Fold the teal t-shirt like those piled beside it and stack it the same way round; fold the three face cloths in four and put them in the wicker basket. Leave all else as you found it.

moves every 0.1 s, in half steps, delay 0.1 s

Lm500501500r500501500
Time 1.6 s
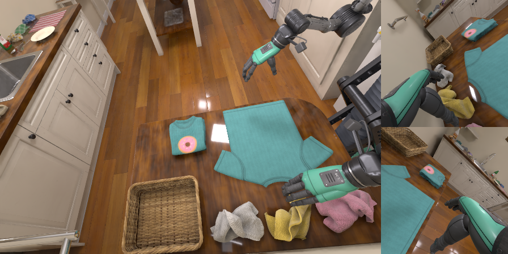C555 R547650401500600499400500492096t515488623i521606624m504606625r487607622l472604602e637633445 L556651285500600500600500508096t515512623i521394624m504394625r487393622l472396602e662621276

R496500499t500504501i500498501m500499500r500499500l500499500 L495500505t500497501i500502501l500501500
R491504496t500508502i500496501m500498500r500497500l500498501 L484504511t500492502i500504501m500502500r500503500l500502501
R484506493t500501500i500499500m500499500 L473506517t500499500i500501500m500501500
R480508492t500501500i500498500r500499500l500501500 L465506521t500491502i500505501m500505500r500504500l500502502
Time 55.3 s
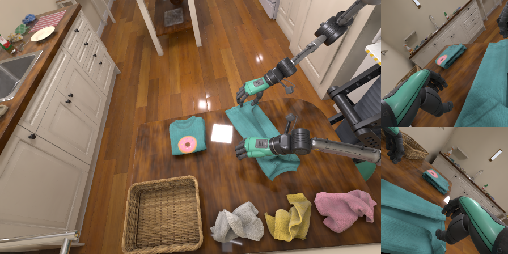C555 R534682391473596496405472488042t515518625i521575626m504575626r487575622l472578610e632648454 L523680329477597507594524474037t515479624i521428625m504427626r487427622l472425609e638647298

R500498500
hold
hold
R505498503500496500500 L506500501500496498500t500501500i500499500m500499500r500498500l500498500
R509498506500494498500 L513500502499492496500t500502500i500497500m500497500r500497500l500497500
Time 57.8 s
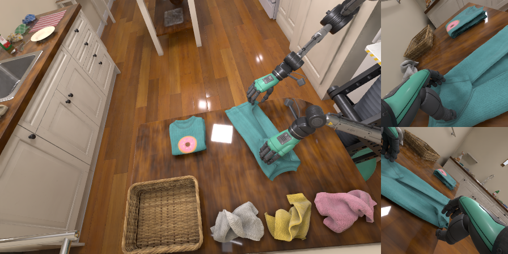C555 R547687397477597493407476472042t515518625i521575626m504575626r487575622l472578610e642644468 L549689331500600500594500533078t515499625i521407625m504407626r487407622l473406607e651653307

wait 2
L500500500
L500504500
L500506500
L500508500
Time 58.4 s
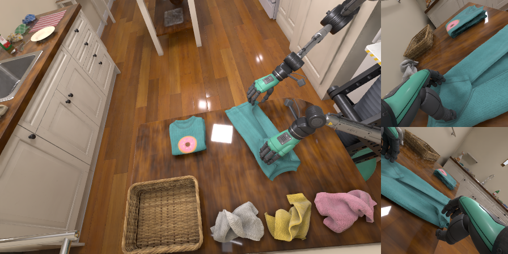C555 R548688397477597493407476472042t515518625i521575626m504575626r487575622l472578610e642644467 L549689332500600499594500533078t515499625i521407625m504407626r487406622l472405607e651653308

L502508500
L502506500
L500504500
hold
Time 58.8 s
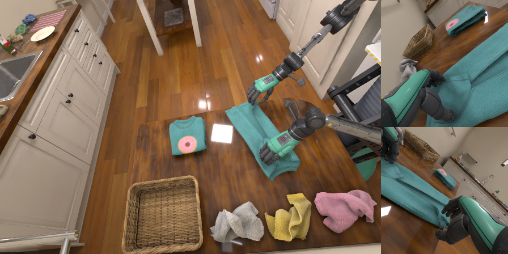C555 R548688397477597493407476472042t515518625i521575626m504575626r487575622l472578610e642644467 L549691332500600500594500533078t515500625i521406625m504407626r487406622l472405607e652653308

Lm500499500
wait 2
L502504500m501499499
hold
Lt501500499i499501500
L500502500
hold
Li500501500
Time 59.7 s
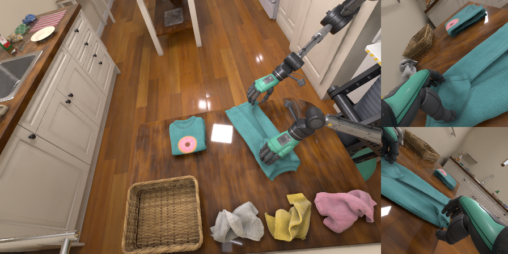C555 R548688397477597493407476472042t515518625i521575626m504575626r487575622l472578610e642644468 L549691332500600499594501533079t515500624i521406625m505406625r487406622l472405607e652653308

R498498500 Lt501500501m500500501
R492498500 Lm499500501
R487500498
R483500497 L500504500
R481500498
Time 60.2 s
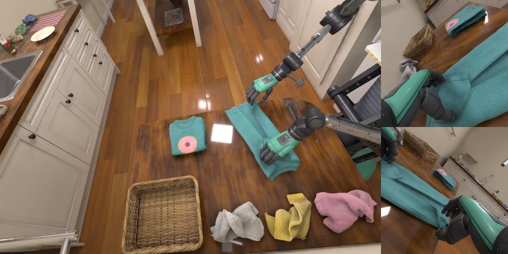C555 R546687397477597492407476472042t515518625i521575626m504575626r487575622l472578610e641644467 L549691332500600499594501533079t515500624i521407625m504406625r487406622l472405607e652653308

R477500498
R475502499
R475500497
R473500497
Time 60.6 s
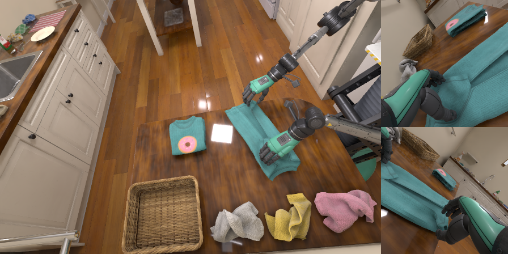C555 R542688396477597493407476472042t515518625i521575626m504575626r487575622l472578610e637645465 L549691332499600499594501533079t515500624i521407625m504407625r487406622l472405607e652653308

R471500497 L502502500
R469502498
R469502496 Li501501501
R467500496 L500504500
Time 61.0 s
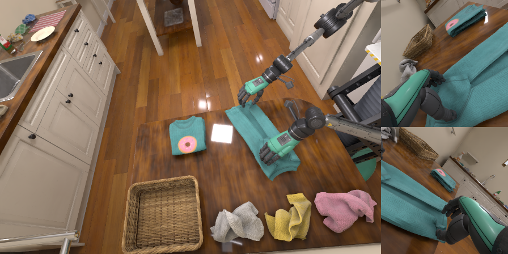C555 R536688396477597493407476472042t515518625i521575626m504575626r487575622l472578610e633645463 L549691332500600499594501533079t515500625i521407625m504406625r487406622l472405607e652653308

R465500497
R467502496 Lt500499500
R471502495 Lt500500499i500499500
R477500494t500499500i500502500m500501500r500501500l500501500 Lt500496500i499500500m500501500r500504500l500504501
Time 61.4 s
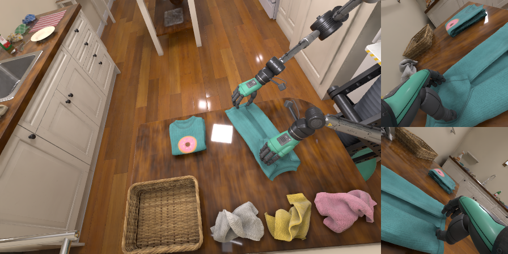C555 R529689395477597493407476472042t515518625i521575626m504575626r487575622l472578610e628644460 L549691332499600499594501533078t515500625i521407626m504407625r487406622l472405607e652653308

R485498495502502500500 Lt500492501i500502500m500503500r500505500
R491496494502500498500t500498500i500503500m500503500r500503500l500503500 Lt500493501r500505500l500504501
R495494493t500497500m500503500r500503500 Lt500496501
R495490493501498496500i500502500m500503500r500503500l501503500 Lt500499500i500501500r500502500l500501501
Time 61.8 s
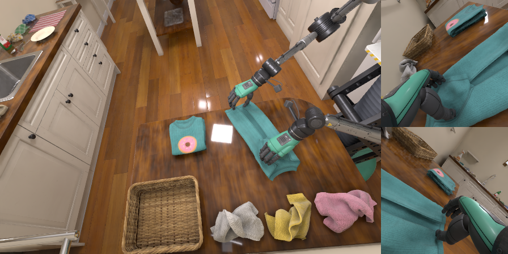C555 R525688394478597493407477472044t515517625i521577626m504576626r487577622l472579610e625644457 L549691332499600499594501533073t515496625i521407626m504408625r487411622l472410608e652653308

R496484491503498493500t500497500i500503500m500503500r500503500l501503500e478490500
R496482489502498491500 Lt500501500
R498484490502498491500t500497500i500503500m500503500r500503500l500503500 Li500500499
R498486490503496493500t500497500 L502502500l500501500
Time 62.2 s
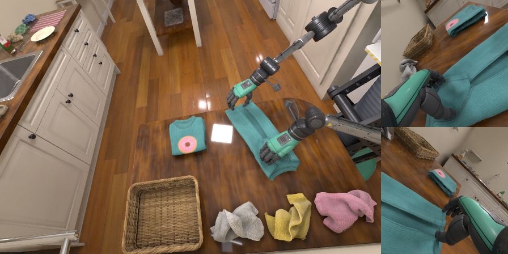C555 R524686392482598494406481471051t515514625i521580626m504580626r487580622l473583610e621643457 L549691332499600499594501533073t515496625i521408626m504408625r487413622l472410609e652653308

R498484490501498494500i500502500m500502500r500503500
R499488494501498496500i500502500 L502504500
Rm500501500r500501500 Li500500501r500501500
hold
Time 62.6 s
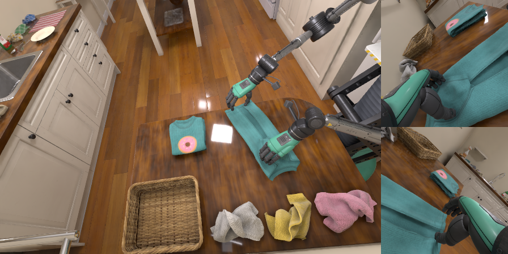C555 R524683390486599495406486469056t515512625i521582626m504582626r487583622l472585610e618641456 L549691332500600499594501533074t515496625i521407625m504409625r487413622l473411609e652653308

hold
hold
R502502498500500498500t500498500i500501500m500502500r500501500l500502500
R503504495501500496500t500497500i500503500m500503500r500503500l500503500
R504506491501498496500t500496500
